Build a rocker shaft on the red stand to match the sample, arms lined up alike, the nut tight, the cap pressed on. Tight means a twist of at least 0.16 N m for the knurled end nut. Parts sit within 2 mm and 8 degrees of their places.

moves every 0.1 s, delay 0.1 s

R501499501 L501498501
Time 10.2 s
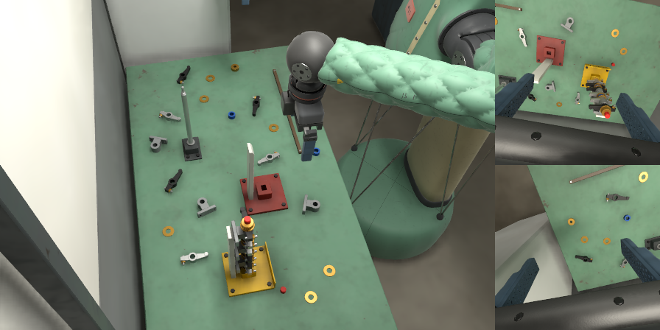C555 R502724559500600500511500401110e534689680 L530708413500600500511500401110e645642360

R501498501 L501497501
R501494501e498497498 L501493501e493492502
R501488501e498492498 L501488501e493487502
R502483501e498486498 L502483502e493481502
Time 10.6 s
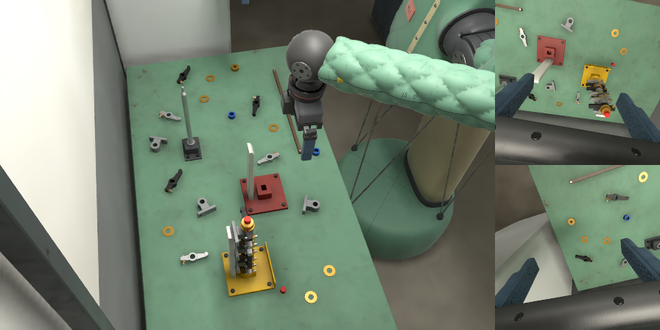C555 R502722559500600500511500401110e534687680 L530706413500600500511500401110e646640360

R502480501e498483498 L502479502e493479502
R501475501e498481497 L501474501e493476502
R501473501e497480497 L501473501e493475503
R501476501e497481497 L501476501e493476502
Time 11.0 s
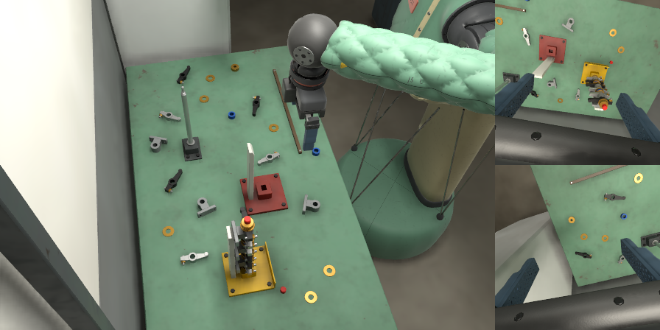C555 R502713559500600500511500401110e534678680 L530696413500600500511500401110e646632360

R501478502e498481498 L501477501e492476502
R501479502e498482498 L502478501e492476502
R501477501e498480498 L502477502e493475502
R501476501e497480497 L502476502e493475502
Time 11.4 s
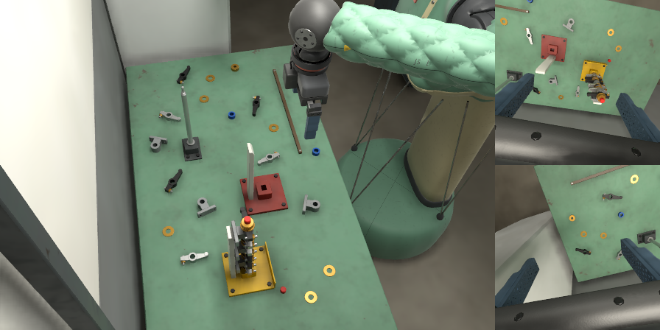C555 R502704559500600500511500401110e534669680 L530687413500600500511500401110e646623360

R501478501e497481498 L501478501e492477502
R501479501e498482498 L501479501e492477502
R501479502e498482498 L501478501e492477502
R501478502e498481498 L501477501e492476502
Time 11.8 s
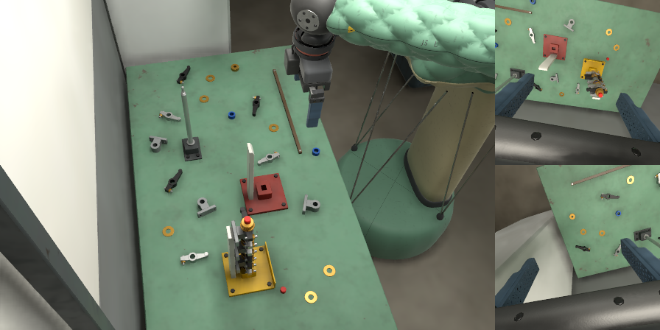C555 R502696559500600500511500401110e534663680 L530680413500600500511500401110e646617360

R501479501e497481498 L502478502e492476502
R501478501e497481497 L502477502e492476502
R502477501e497481497 L501476501e492476502
R502476502e498481498 L501476501e492476502
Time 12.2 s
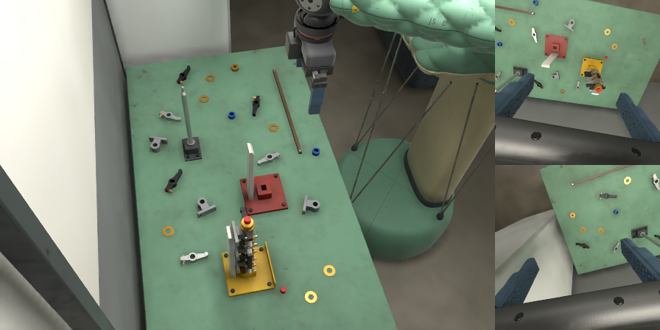C555 R502688559500600500511500401110e534654680 L530671413500600500511500401110e646608360

R501476501e497480497 L501477501e492475502
R501478501e497481497 L502478502e492475502
R501478501e497480497 L502477501e492475502
R501477502e498480498 L502476501e492475502
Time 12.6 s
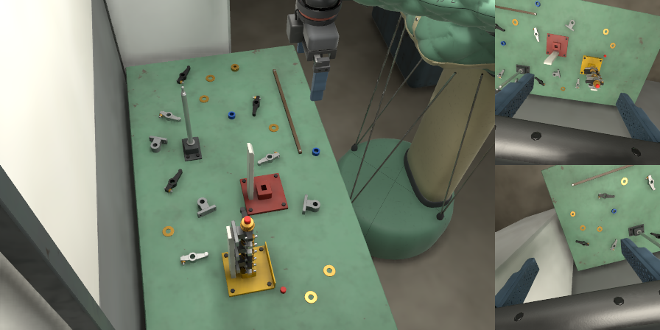C555 R502678559500600500511500401110e534645680 L530662413500600500511500401110e646599360

R501476502e498480498 L501476501e492475503
R501478501e497481497 L501477502e492475503
R501481501e497483497 L502480502e491477502
R501483501e497483498 L501482502e491477501
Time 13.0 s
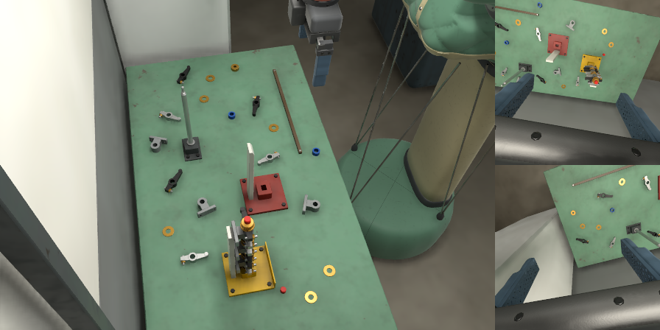C555 R502670559500600500511500401110e534636680 L530653413500600500511500401110e646590360

R502488502e497487498 L501487501e491482501
R502493502 Le491489501
hold
R501498501
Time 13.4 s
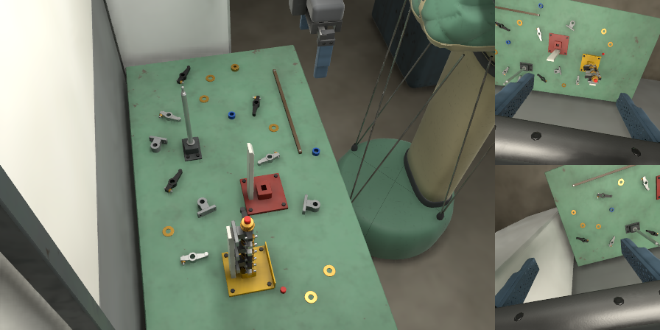C555 R502666559500600500511500401110e534630680 L530650413500600500511500401110e646584360

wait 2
L502497502
B500502500
B499508501
B498517502
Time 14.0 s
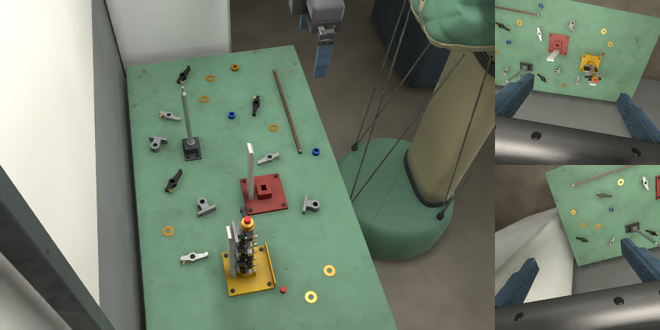C555 R502666559500600500511500401110e534630680 L530649413500600500511500401110e646584360

B498526504
B497534505
B496540506
B496546506
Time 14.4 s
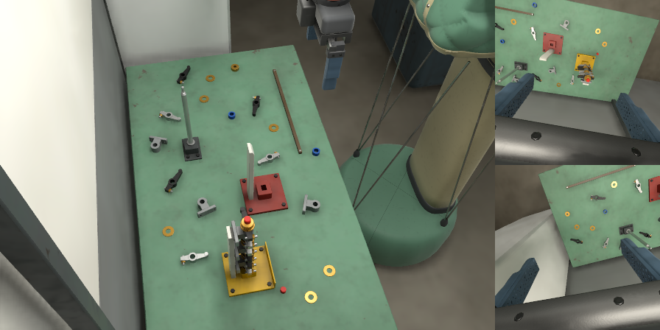C555 R504666546500600500512500401110e534630663 L534649400500600500513500401110e652584345

B496551507
B495554508
B495555508
B495555508
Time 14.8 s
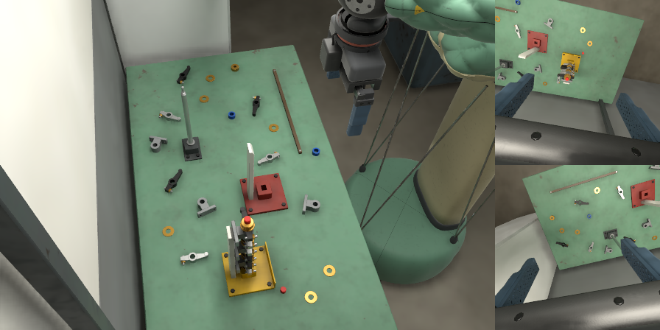C555 R508666521500600500515500401110e536630640 L542649376500600500515500401110e660584324

B495554508
B495551508
B496548507
B496543507
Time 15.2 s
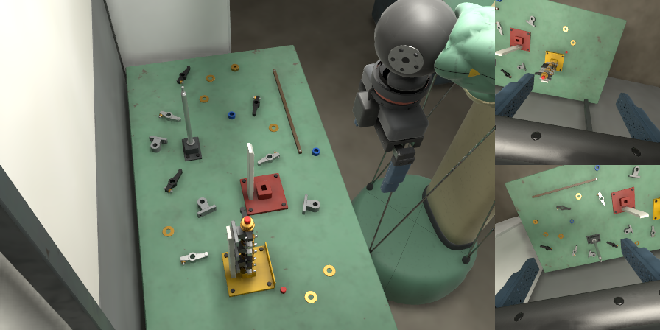C555 R513666496500600500517500401110e539630616 L550649352500600500517500401110e669583303

B497534505
B498527504
B499519503
B499511502
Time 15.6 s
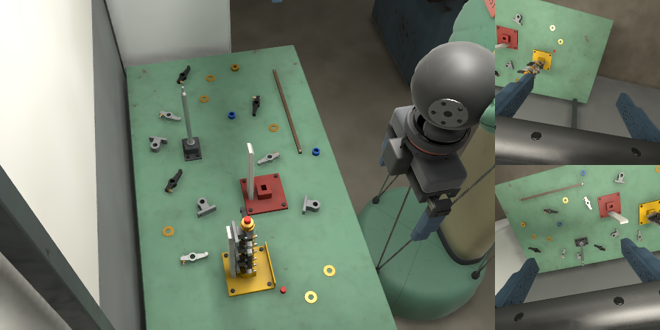C555 R517666481500600500518500402110e541630604 L555649337500600500518500402110e673582292

hold
hold
hold
hold
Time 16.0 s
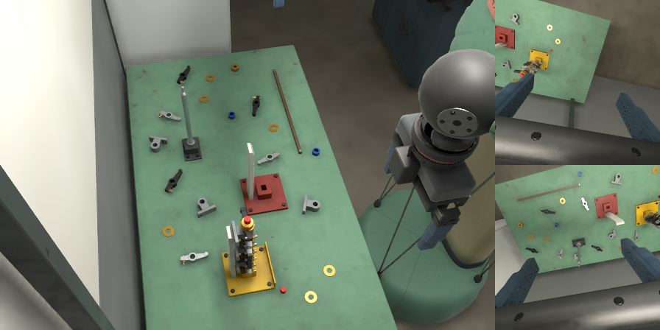C555 R517666480500600500518500402110e540630602 L555649336500600500518500402110e674583291

hold
R501510500497502498460
R500524502494504495460
R500539504490507492460
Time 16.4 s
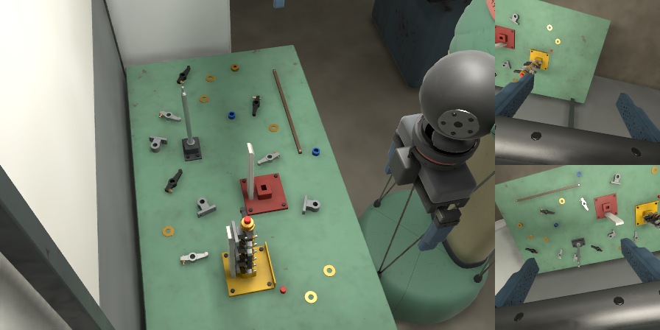C555 R517667479501600499517499402110e540631603 L556649335500600500518500402110e675584291

R501547503488509489461e507536518
R504557502485512486500e511541521
R506562500483515485500e515545523
R508563498481518484500e520548525 Le491499501
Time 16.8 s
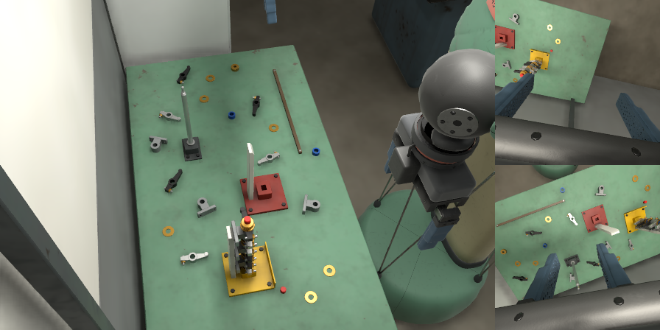C555 R517687480515597481503481402050e544645611 L555649336500600500518500402110e674583291

R509564497480520482500e524549527
R508560496479524481500e527545526
R505559495478528481500
R500554495478531481500
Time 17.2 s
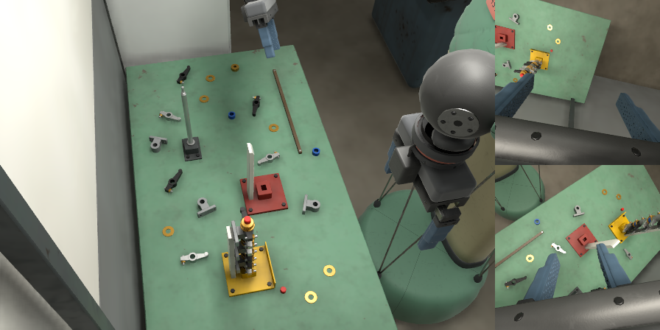C555 R520716478528579445462456418050e558668625 L556649336500600500518500402110e675584291

R495550496479534481500
R487545498480536481500
R479541500481538482500e522529510 L501499501
R472538503484539484500e516523506
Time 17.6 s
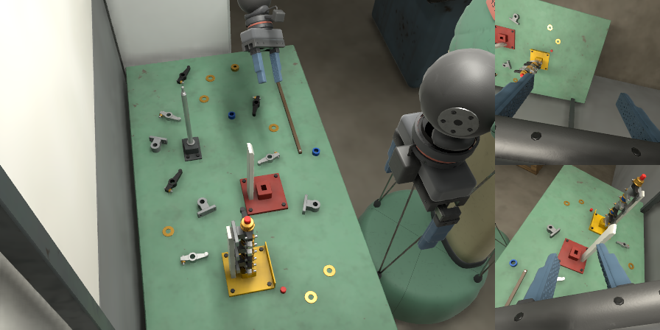C555 R517737476511552416420455461050e570682632 L556649336500600500518500402110e674584291

R466536506486539485500e510520502
R466531508489535487500
R468527508492531489500
R468524508493529490500
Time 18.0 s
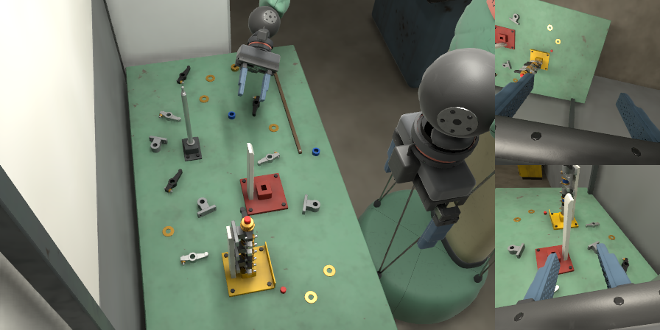C555 R503752479474538411405471516050e571686632 L555649336500600500518500402110e674584291

R467526510495530490500e471485481
R465529512496532489500e469490477
R463533513498535488500
R461537513499538486500
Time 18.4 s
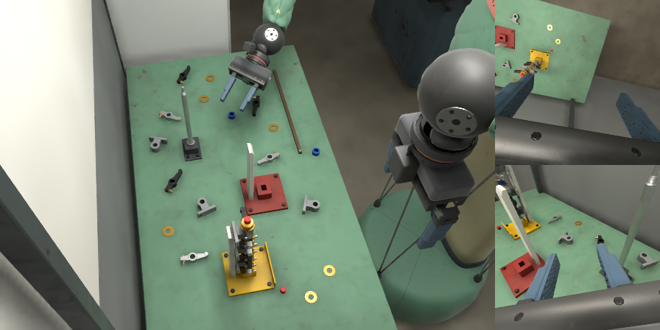C555 R491762483448537423415486551050e564682627 L555649336500600500518500402110e674583291

R464538509501539484500
R469537504503539483500
R478530495505534484500
R487521490506527486500
